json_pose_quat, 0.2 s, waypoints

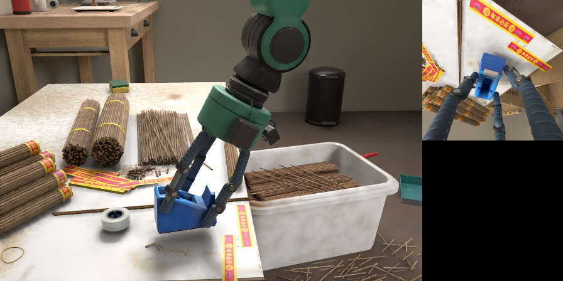R 566 -108 62, 46 8 -88, -85 35 -41, 71. Camera 532 471 409, -1 -93 -37, -100 2 -1
{"arm": {"position": [0.566, -0.108, 0.062], "rotation": [0.216, -0.562, 0.791, -0.104], "gripper": 0.071}}

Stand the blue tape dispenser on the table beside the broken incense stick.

{"arm": {"position": [0.565, -0.096, 0.045], "rotation": [0.218, -0.565, 0.789, -0.102], "gripper": 0.067}}
